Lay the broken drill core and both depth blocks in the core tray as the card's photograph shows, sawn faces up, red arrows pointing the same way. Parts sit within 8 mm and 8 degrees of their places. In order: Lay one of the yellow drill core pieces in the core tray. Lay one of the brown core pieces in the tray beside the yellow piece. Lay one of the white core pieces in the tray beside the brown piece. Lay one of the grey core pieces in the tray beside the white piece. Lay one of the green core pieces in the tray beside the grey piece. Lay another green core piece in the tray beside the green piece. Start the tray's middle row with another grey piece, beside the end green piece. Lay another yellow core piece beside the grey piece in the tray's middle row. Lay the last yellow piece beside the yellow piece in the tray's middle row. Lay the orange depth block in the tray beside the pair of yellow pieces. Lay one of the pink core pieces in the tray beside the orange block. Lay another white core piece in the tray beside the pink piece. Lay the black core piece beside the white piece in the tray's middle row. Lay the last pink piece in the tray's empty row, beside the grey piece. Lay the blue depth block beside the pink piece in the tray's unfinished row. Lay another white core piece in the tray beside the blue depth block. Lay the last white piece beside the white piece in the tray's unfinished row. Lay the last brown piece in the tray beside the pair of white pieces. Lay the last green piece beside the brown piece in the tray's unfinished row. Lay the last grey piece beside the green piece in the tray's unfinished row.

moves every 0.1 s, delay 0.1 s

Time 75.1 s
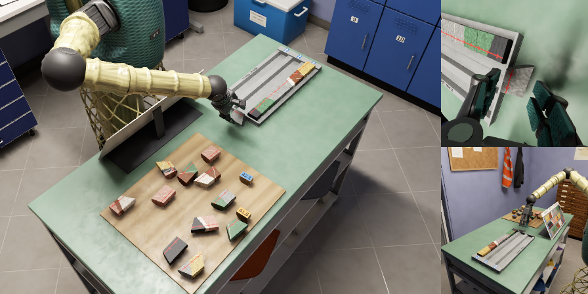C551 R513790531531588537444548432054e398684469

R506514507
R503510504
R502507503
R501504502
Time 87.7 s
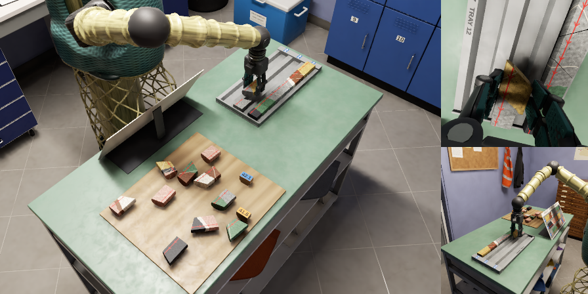C551 R533789564499600500575500434047e451675499

R500512500e504508498
R499505500
hold
hold
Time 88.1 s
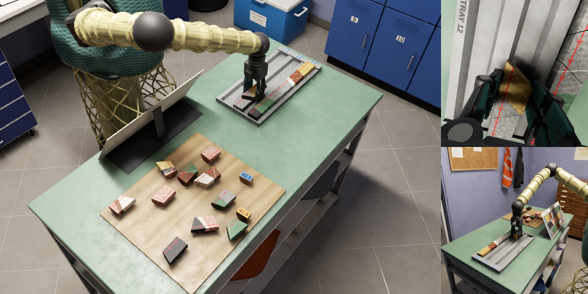C551 R533793564500600500575500434047e452677499

hold
R497502497500499500500
R495506494
R496507494
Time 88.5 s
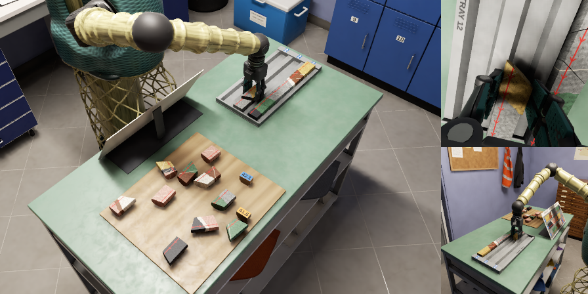C551 R532794563500600500575500434047e451677498

R497506496500500500512
hold
hold
hold
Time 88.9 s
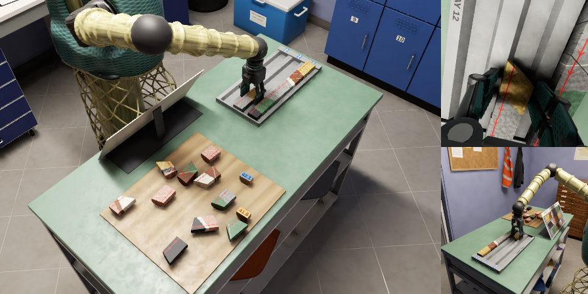C551 R532796562500600500576500434059e451678497

R500498500
R500488500
R499478499500501500494
R495472493500504500500e484487495
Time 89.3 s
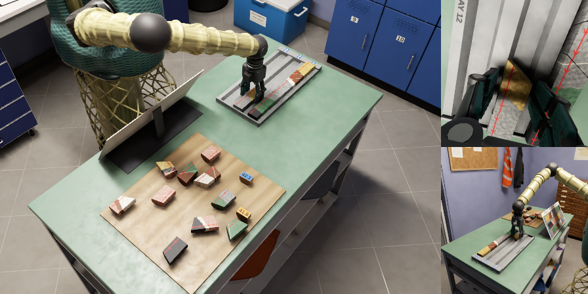C551 R532791561500600500575500434058e449675497

R490472484500508500500e476487490
R483475470500515500500e466485485
R475481459500520500500e458486481
R469489453500524500500e454489479
